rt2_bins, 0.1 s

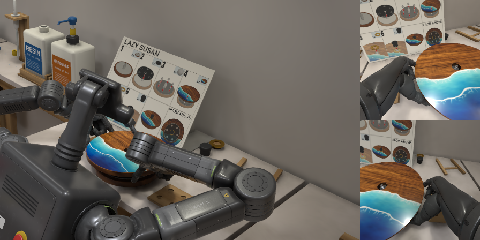R 455 39 48, 7 49 -87, 99 -14 0, 66, tips 11 -9 122, 16 99 125, 6 44 74, -9 41 66, -21 39 60. L 448 263 49, 11 -48 -87, -98 -20 -1, 73, tips 9 12 121, 15 -108 123, 7 -44 74, -10 -40 66, -21 -39 60. Camera -443 -940 890, 64 63 -45, 72 -69 7

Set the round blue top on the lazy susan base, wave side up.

0 128 128 128 128 128 128 121 128 128 128 128 128 128 128 128 128 128 128 128 128 128 128 128 128 128 128 128 128 102 128 128 128 128 128 128 128 128 128 128 128 128 128 128 128
